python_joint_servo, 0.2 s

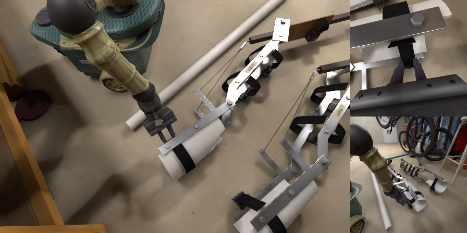R joints 82 62 17 119 0 -33 149, 296 -469 90, 37 -46 -80, -73 -68 5, 25. Torso joints 8. Camera 434 -731 871, -15 42 -89, 99 13 -11
arm.servo_j([1.427, 1.079, 0.305, 2.083, -0.007, -0.583, 2.595])
arm.gripper.move(0.025)
torso.move(0.008)

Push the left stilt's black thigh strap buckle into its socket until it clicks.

arm.servo_j([1.396, 1.042, 0.298, 2.073, 0.036, -0.538, 2.590])
arm.gripper.move(0.026)
